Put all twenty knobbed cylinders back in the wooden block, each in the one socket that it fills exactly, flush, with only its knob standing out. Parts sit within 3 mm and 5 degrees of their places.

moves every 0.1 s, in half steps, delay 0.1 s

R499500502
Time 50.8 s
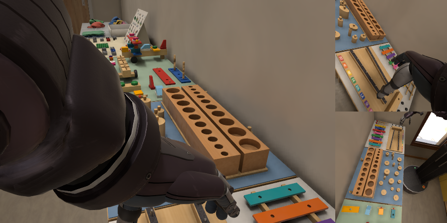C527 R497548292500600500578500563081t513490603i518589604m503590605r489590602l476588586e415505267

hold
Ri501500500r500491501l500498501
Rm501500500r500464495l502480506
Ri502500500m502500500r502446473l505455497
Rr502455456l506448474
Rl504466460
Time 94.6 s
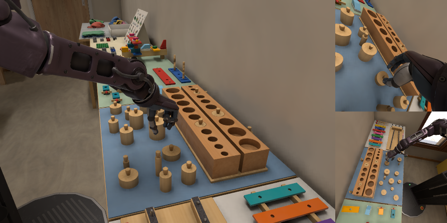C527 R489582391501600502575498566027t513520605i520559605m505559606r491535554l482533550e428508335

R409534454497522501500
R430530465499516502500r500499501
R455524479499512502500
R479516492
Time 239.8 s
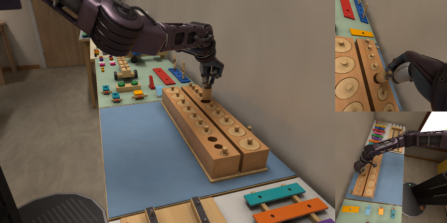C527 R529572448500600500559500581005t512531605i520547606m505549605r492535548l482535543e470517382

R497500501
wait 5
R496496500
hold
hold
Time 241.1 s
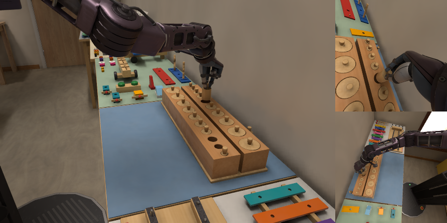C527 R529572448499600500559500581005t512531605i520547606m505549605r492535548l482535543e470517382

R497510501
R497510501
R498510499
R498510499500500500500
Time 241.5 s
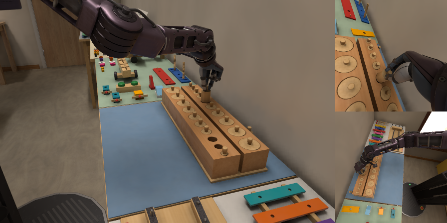C527 R529574448497600501559501581005t512531605i520547606m505549605r492535548l482535543e470518383

R497510501
R497510501
R497510501
R497510501
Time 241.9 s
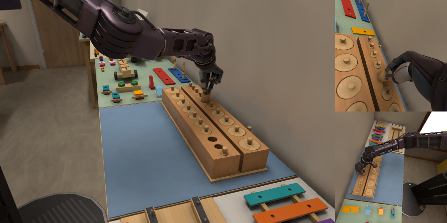C527 R529577448497600501559501581005t512531605i520547606m505549605r492535548l482535543e470518384

R497510501
R498508499
R498508499
R497510501
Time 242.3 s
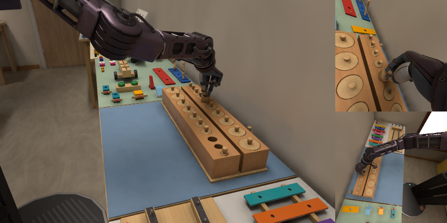C527 R529579448497600501559501581005t512531605i520547606m505549605r492535548l482535543e469519385

R499510502
R499510502
R497510501
R497510501
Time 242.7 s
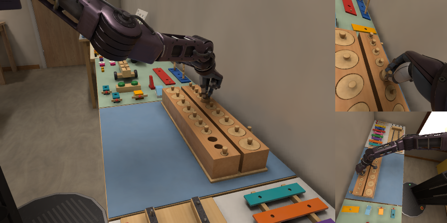C527 R529581448497600501559501581005t512531605i520547606m505549605r492535548l482535543e469520386

R498508499
R498508499
R497510501
R497508501
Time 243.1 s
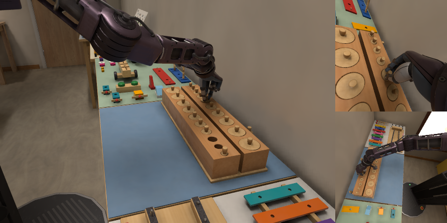C527 R529583448497600501559501581005t512531605i520547606m505549605r492535548l482535543e469521387

hold
hold
R497498501500498500500t501507498i499495498m500497499r500501500
Rt500502499i500498499m500499499
R497496501500498500500t500499500i500501500m500501500r500499500
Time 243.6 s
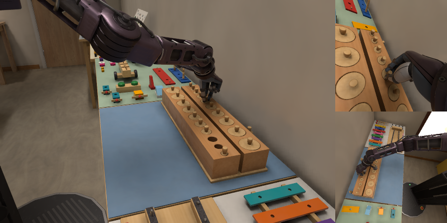C527 R529584448497600501559501581005t512531605i521547606m505549605r492535548l482535543e468521387

R497490501t500497500i500504500m500503500r500499500
R497474501t500495500i500505500m500505500
R498458504t501488499i501513499m500513500r500499502l500499501
R502448519t501491499i499510499m500508500r500499505l500498505
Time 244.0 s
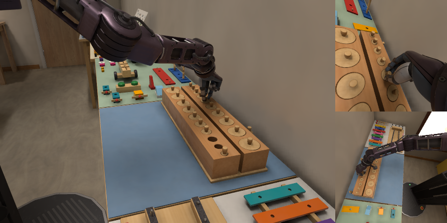C527 R529582448497600501558501581011t512528605i521550606m506552605r492535548l482535543e469521386

R503446542t500494500i499506500m500504501
R506460572t500499500m500499500l500499503
R507476593r500500502l500500501
R507488584l501500501
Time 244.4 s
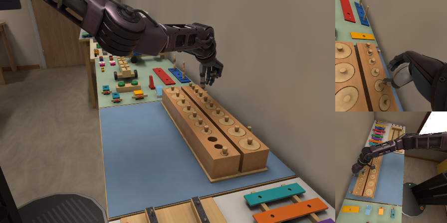C527 R530572456497600501558501581028t512519605i520560605m506559606r492534552l482533548e471518390

R504494563r500500502
R501496530l500500501
Rl500500501
R498498499r499500501l500500501
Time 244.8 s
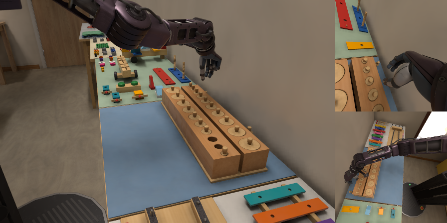C527 R531571469496600501558501581027t513520604i520559606m506559605r492533554l482533549e473518403

hold
hold
hold
hold
hold
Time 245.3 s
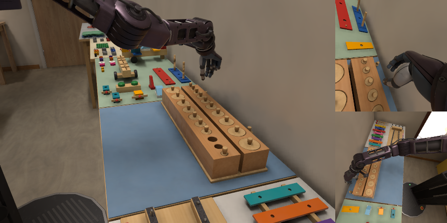C527 R531571469497600501558501581027t513520604i520559606m506559605r491533555l482533550e473518403

Re502504496
Re503508495
Re505512494
Re505514494
R497496501e506518492
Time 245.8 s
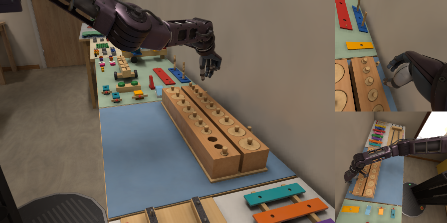C527 R531571469497600501558501581027t513520604i520559606m506559605r491533555l482533550e473519402

Re506520492
Re506522492
Re506524492
Re509526491
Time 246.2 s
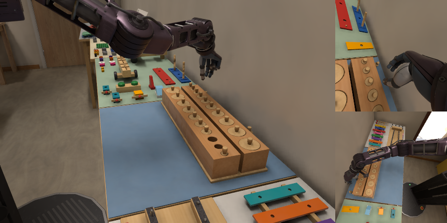C527 R531571469497600501558501581027t513520604i520559606m506559605r491533555l482533550e474523401

Re509528491
Re508528493
R498496499e507528495
Re509526496
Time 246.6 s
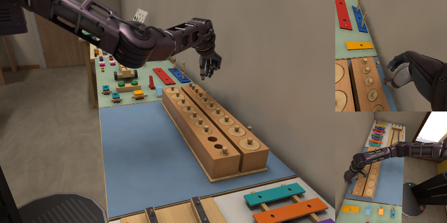C527 R531571469497600501558501581027t513520604i520559606m506559605r491533555l482533550e476529399

Re509526496
Re508526497
Re508526497
Re510526498
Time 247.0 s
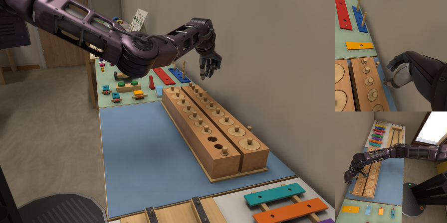C527 R531571469497600501558501581027t513520604i520559606m506559605r491533555l482533550e478535398

Re509528500
Re509528500
Re508526502
Re508524502
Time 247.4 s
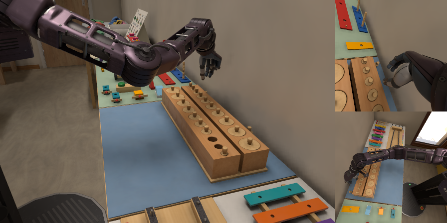C527 R531571469497600501558501581027t513520604i520559606m506559605r491533555l482533550e479540398

Re508524502
R497500501e508526502
R497500501e507526504
Re507524504
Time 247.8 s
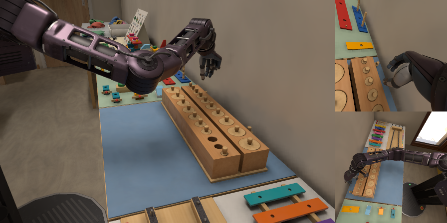C527 R531571469497600501558501581027t513520604i520559606m506559605r491533555l482533550e481545398

Re506522505
Re506518505
Re504514505
Re504512502
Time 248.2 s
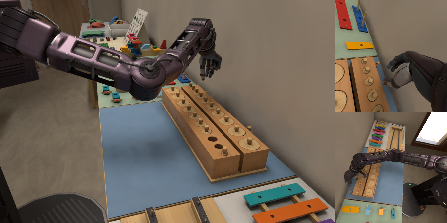C527 R531571469497600501558501581027t513520604i520559606m506559605r491533555l482533550e482550399

R497500501
Re502506501
hold
hold
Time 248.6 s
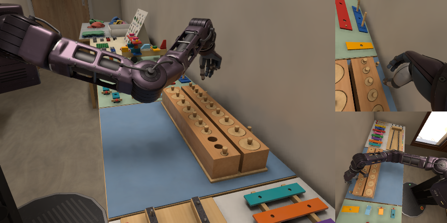C527 R531571469497600501558501581027t513520604i520559606m506559605r491533555l482533550e483552400

hold
hold
R500506513500492500500e503494508
R503514529499482497500e504486518
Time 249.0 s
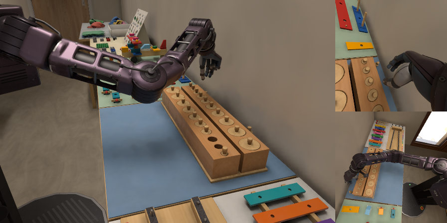C527 R531571469497600501558501582027t513520604i520559606m506559605r491533555l482533550e483552400

R508530547499472497500e505482534
R509546556499466497500e502488553
R511558562500464496500
R510560559500464496500
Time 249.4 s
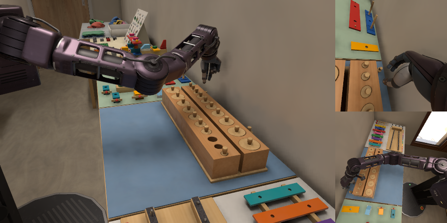C527 R533579479498600500540501592027t513520604i520559606m506559605r491533555l482533550e484549407

R506556546500472496500
R503542526500484496500
R500524509501494498500
hold
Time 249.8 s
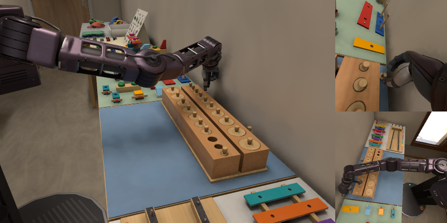C527 R535589487500600500524500597027t513520604i520559606m506559605r491533555l482533550e482549420

hold
hold
hold
R498514499
R498528499
